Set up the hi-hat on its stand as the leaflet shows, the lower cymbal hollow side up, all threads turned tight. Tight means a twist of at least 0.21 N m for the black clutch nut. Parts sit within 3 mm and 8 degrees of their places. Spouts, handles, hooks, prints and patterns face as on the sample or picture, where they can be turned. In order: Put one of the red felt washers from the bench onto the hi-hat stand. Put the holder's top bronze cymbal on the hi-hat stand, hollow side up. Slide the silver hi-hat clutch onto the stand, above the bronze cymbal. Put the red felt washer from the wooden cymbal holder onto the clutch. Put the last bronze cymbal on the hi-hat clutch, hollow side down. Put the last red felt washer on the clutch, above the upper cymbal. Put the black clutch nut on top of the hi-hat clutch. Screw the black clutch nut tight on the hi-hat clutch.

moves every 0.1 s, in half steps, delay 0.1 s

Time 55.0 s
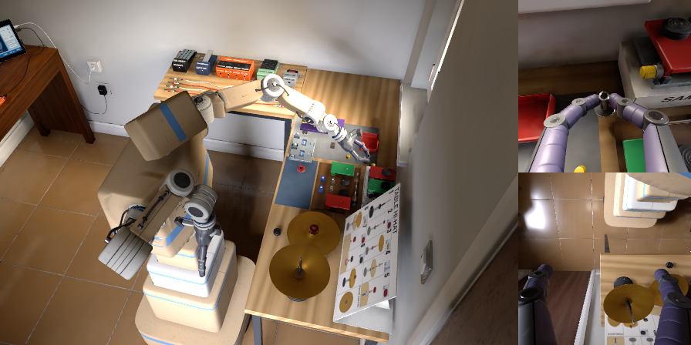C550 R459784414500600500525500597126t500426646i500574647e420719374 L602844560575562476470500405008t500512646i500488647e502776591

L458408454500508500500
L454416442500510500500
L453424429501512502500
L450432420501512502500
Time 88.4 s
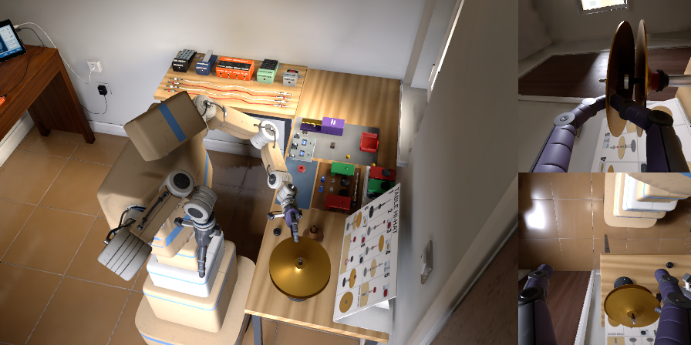C550 R459784413500600500525500597126t500426646i500574647e420719374 L524824446507486401504599486000t500514644i500502643e498817566

L498504501533500504500
L499502503530500503500
L497500504527500500500
L497500504516500501500
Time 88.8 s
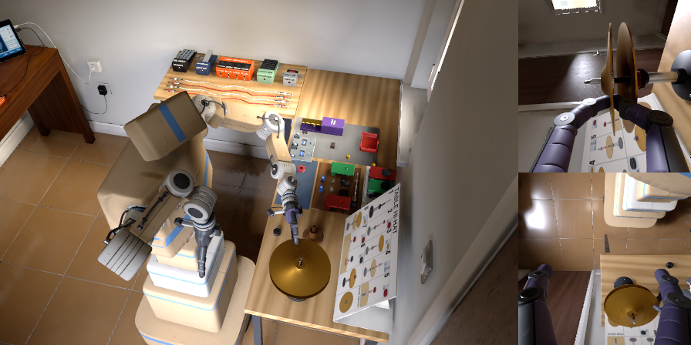C550 R459784413500600500525500597126t500426646i500574647e420719374 L524825446508505400503600505000t500514645i500502642e504807569

Lt500475487i500534468
hold
hold
L499496503
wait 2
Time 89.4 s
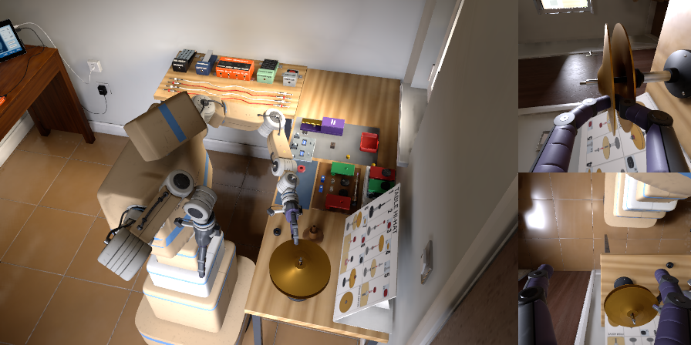C550 R459784413500600500525500597126t500426646i500574647e420719374 L524825446508507401502600508000t500514645i500503642e504806569

hold
L498496501
hold
hold
Lt500476487i500533468
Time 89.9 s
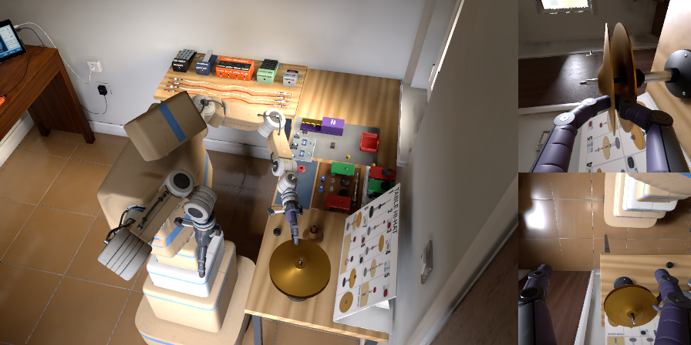C550 R459784413500600500525500597126t500426646i500574647e420719374 L524825446508507401502600508000t500514644i500503642e504806568

Lt500475486i500532469
Lt500476486
hold
Li500531470
Lt500477486
Lt500487493i500519484
Lt500500499i500501498
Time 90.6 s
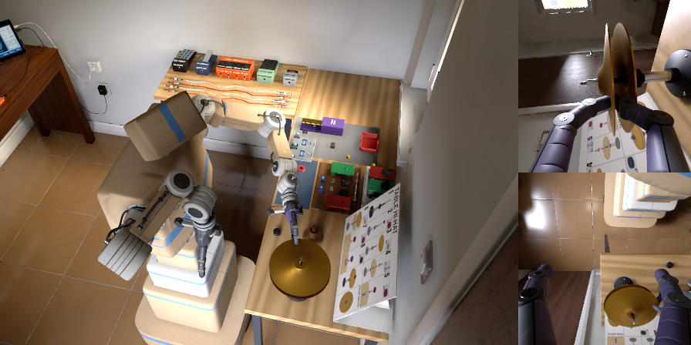C550 R459784413500600500525500597126t500426646i500574647e420719374 L524825446508507401502600508000t500514644i500503641e504806568

Lt500505501i500495501
Lt500507500i500493501
Lt500510501i500485503
Lt500511502i500482504
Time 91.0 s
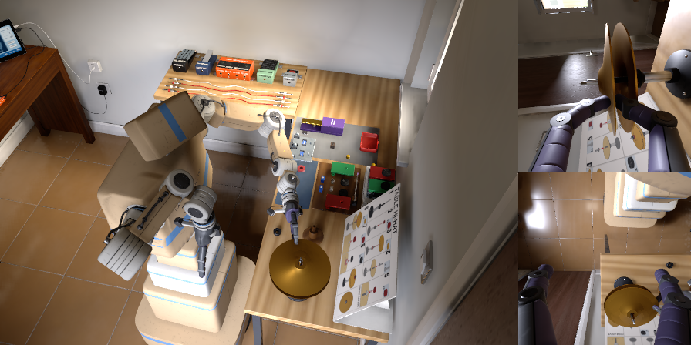C550 R459784413500600500525500597126t500426646i500574647e420719374 L524825446508507401502600507006t500520644i500498642e504806569

Lt500509502i500484504
Lt500507502
L498498501504500500500t500497501i500497502
L498500501518500500500t500498499i500501500
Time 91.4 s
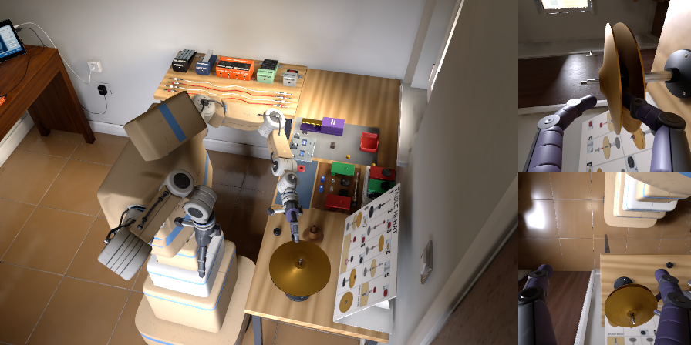C550 R459784413500600500525500597126t500426646i500574647e420719374 L524825446508508401502600509033t500530647i500480646e504805569

L497502499529500501500t500488496i500516494
L496500497535502503500t500477491i500532484
L496498497538502504500t500469486i500541474
L499496503537500502500t500479490i500528482
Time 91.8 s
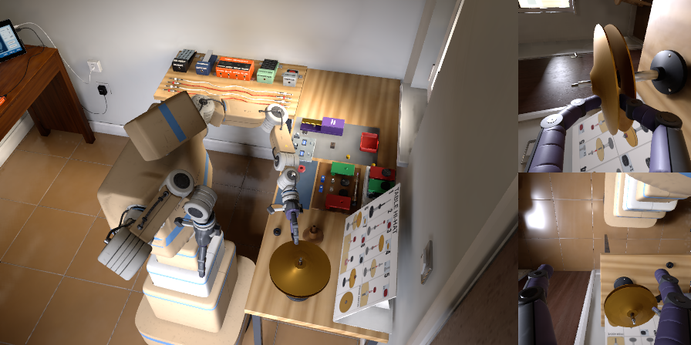C550 R459784413500600500525500597126t500426646i500574647e420719374 L524827445507528404501596528000t500514642i500499639e509795566

L498498514532500502500t500506505i500480509
L495500531525500501500i500477510
L494500552519502498500t500518505i500464508
L495496564515506490500t500518502i500476502e497464539
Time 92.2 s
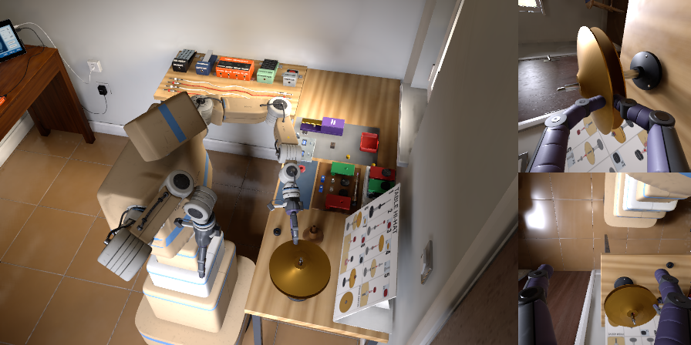C550 R459784413500600500525500597126t500426646i500574647e420719374 L524827451507548413500588548026t500521647i500478648e510786567

L501500577517514481500t500511500i500489499e493458550
L508504590520526468500i500500498
L514510602521532461500t500499499
L516516608520534459500
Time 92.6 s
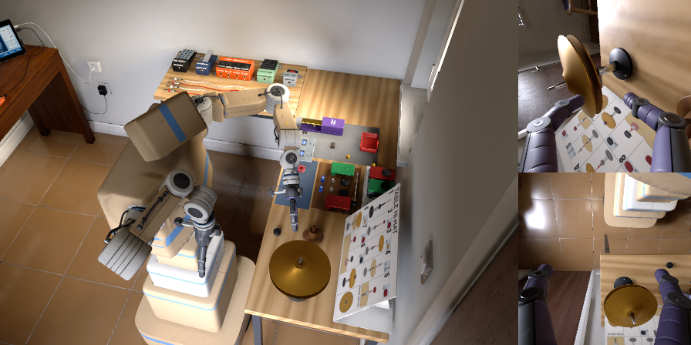C550 R459784413500600500525500597126t500426646i500574647e420720375 L525828467505557418522579557048t500532647i500468647e508778580

L517522609521534461500
L516526608520534464500
L515528606518532469500e474480548
L515532606518532469500
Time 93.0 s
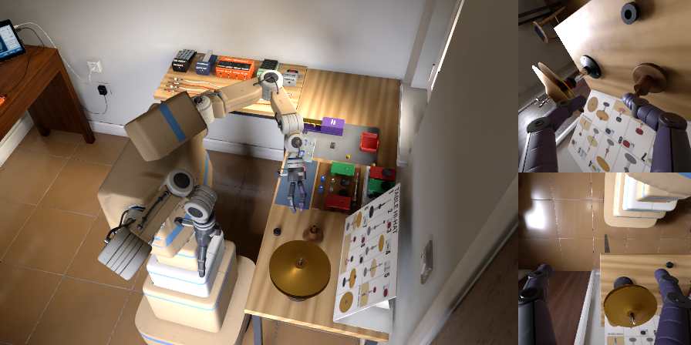C550 R459784413500600500525500597126t500426646i500574647e420719374 L529835493503568427558558557046t500531646i500469646e501774593

L515532606517532472500
L513532605516530474500
L512530608516532474500
L513528605516532474500
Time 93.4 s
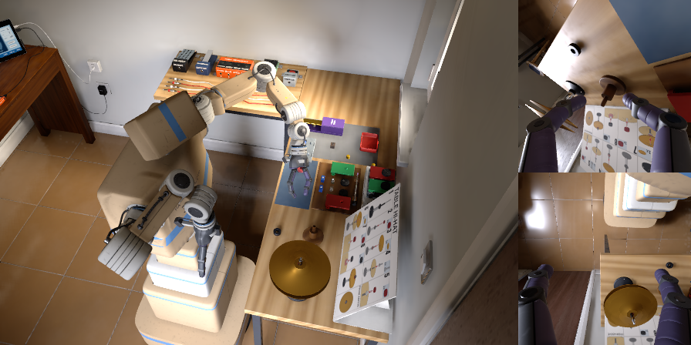C550 R459784414500600500525500597126t500426646i500574647e420719374 L532841513502575433578541548046t500531646i500469646e495773602

L513526605516532474500
L509526607516532477500
L509522607516534477500
L508520609516534477500e483486515
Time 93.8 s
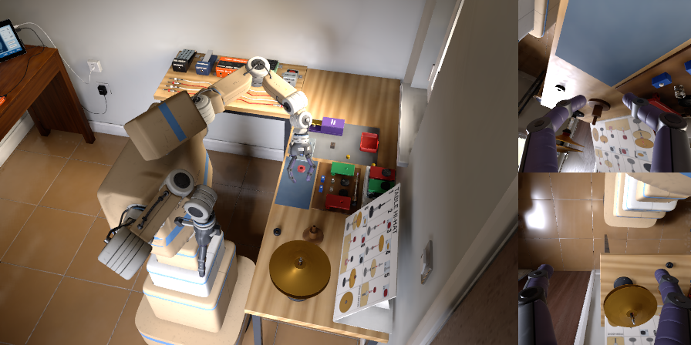C550 R459784414500600500525500597126t500426646i500574647e420719374 L536848539501582442594519528046t500531646i500469646e489772607

L506516606516534479500
L505510602515532481500
L503506590515530484500
L502502564510522489500
